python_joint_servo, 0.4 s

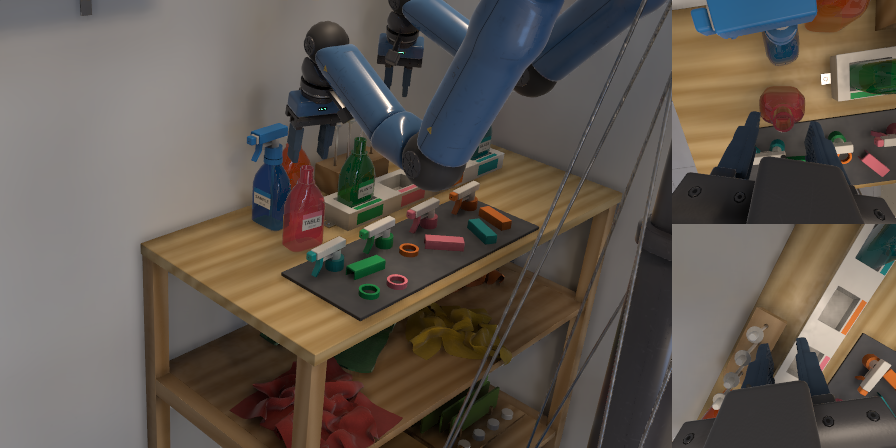R joints -1 32 78 -13 -100 49, 656 -253 225, 18 -22 -96, -78 -63 0, 27. L joints -11 17 98 1 -104 -7, 559 113 197, 19 -6 -98, -32 -95 0, 50. Torso joints 788. Base. Camera -515 1230 828, 59 -67 -45, -72 -69 7
right.servo_j([-0.021, 0.565, 1.355, -0.230, -1.738, 0.853])
right.gripper.move(0.027)
left.servo_j([-0.200, 0.300, 1.704, 0.026, -1.807, -0.122])
left.gripper.move(0.050)
torso.move(0.788)
base.move(0.000, 0.000, 0.000)

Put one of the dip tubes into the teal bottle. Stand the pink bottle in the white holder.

right.servo_j([-0.241, 0.666, 1.130, -0.371, -1.611, 1.085])
left.servo_j([-0.200, 0.302, 1.702, 0.028, -1.807, -0.121])
